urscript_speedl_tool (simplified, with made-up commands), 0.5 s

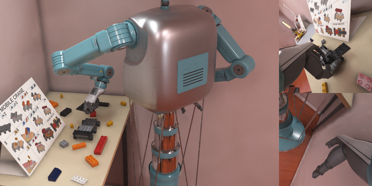R 292 994 1750, 41 91 -4, -78 38 50, 96, tips 15 -12 123, 21 106 124, 4 106 125. L -252 905 1576, -5 100 3, 48 0 88, 16, tips 18 -25 107, 18 -66 108, 6 -45 63. Base. Camera 982, 0 45 89, 100 1 0

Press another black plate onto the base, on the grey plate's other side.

right: speedl(in_tool([0.000, 0.000, 0.000, 0.00, 0.00, 0.00]), a=5)
right: rq_move(0)
right: set_thumb([0.000, 0.000, 0.000])
right: set_index([0.000, 0.000, 0.000])
right: set_middle([0.000, 0.000, 0.000])
left: speedl(in_tool([-0.074, -0.067, 0.036, 0.02, 0.02, -0.53]), a=5)
left: rq_move(254)
left: set_thumb([0.000, 0.000, 0.000])
left: set_index([0.000, 0.000, 0.000])
left: set_middle([0.000, 0.000, 0.000])
set_base([0.000, 0.000, 0.000])
